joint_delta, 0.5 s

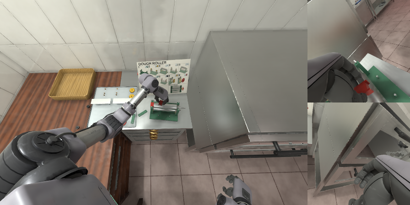R joints -15 6 126 3 -74 3, 389 -289 218, 0 0 -100, 100 0 0, 31, tips 15 24 124, 23 70 125, 5 71 126, -13 70 122, -33 71 109. L joints 20 14 83 46 -87 -62, 527 273 178, 0 0 -100, -45 90 0, 17, tips 14 -30 124, 22 -63 125, 5 -63 125, -12 -43 56, -28 -40 51. Torso joints 746. Base. Head 43 63. Camera 206 43 939, 33 31 -89, 68 -73 0

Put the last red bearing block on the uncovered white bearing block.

R500501500501500501501t500500500i500500500m500500500r500500500l500501500 L601359357331601572485t503472489i499515495m500512495r500500500l500500500 B500500500
